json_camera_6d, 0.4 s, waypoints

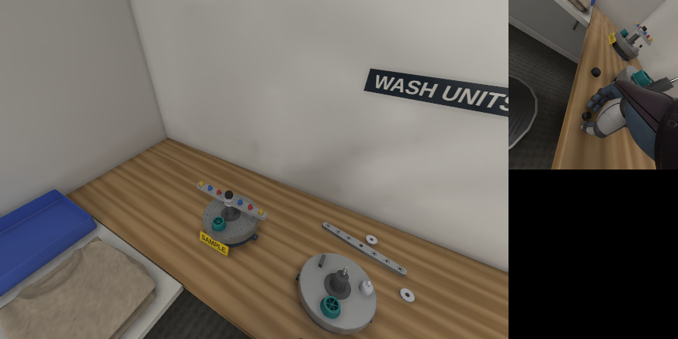R 218 475 487, 0 78 63, -60 -50 62, 25, tips 13 20 104, 20 58 105, 5 58 105, -8 34 56, -18 33 51. Base. Camera 695, 0 -78 -63
{"arm": {"position": [0.218, 0.475, 0.487], "rotation": [-0.797, 0.379, -0.471, -0.605, -0.500, 0.620], "gripper": 0.025, "thumb": [0.013, 0.020, 0.104], "index": [0.020, 0.058, 0.105], "middle": [0.005, 0.058, 0.105], "ring": [-0.008, 0.034, 0.056], "little": [-0.018, 0.033, 0.051]}, "base": [0.000, 0.000, 0.000]}

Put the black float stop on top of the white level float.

{"arm": {"position": [0.217, 0.480, 0.491], "rotation": [-0.792, 0.386, -0.474, -0.611, -0.502, 0.612], "gripper": 0.009, "thumb": [0.013, 0.028, 0.104], "index": [0.020, 0.047, 0.106], "middle": [0.005, 0.049, 0.105], "ring": [-0.008, 0.034, 0.055], "little": [-0.018, 0.033, 0.050]}, "base": [0.000, 0.000, 0.000]}
